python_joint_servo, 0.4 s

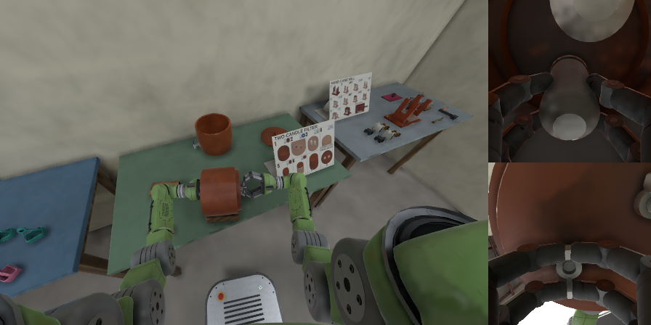R joints 18 1 27 54 134 -128 159, 498 -73 161, 9 100 0, -50 4 -86, 0, tips 18 -8 130, 18 7 130, -18 7 130, -18 -8 130. L joints 10 13 19 47 136 -131 -143, 507 26 159, -7 -100 1, 100 -7 0, 26, tips 18 21 145, 18 -21 145, -18 -22 145, -18 22 145. Torso joints 731. Base. Head -10 50. Camera 110 -14 794, 63 -11 -77, -17 -98 0
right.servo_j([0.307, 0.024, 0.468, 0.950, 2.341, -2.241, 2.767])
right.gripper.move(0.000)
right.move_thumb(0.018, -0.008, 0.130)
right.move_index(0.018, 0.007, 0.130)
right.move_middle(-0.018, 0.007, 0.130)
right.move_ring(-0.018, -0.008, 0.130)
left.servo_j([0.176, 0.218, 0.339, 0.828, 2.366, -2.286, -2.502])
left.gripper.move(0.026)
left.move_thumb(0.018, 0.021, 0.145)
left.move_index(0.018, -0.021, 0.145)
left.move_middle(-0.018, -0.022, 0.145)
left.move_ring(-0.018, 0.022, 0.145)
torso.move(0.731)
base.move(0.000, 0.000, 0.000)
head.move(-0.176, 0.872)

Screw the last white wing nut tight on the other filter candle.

right.servo_j([0.321, 0.037, 0.461, 0.935, 2.358, -2.267, 2.759])
right.gripper.move(0.001)
right.move_thumb(0.018, -0.009, 0.130)
right.move_index(0.018, 0.008, 0.130)
right.move_middle(-0.018, 0.009, 0.130)
right.move_ring(-0.018, -0.009, 0.130)
left.servo_j([0.173, 0.217, 0.339, 0.830, 2.364, -2.281, -2.505])
left.gripper.move(0.011)
left.move_thumb(0.017, -0.008, 0.132)
left.move_index(0.022, 0.021, 0.120)
left.move_middle(-0.014, 0.022, 0.117)
left.move_ring(-0.014, -0.021, 0.118)
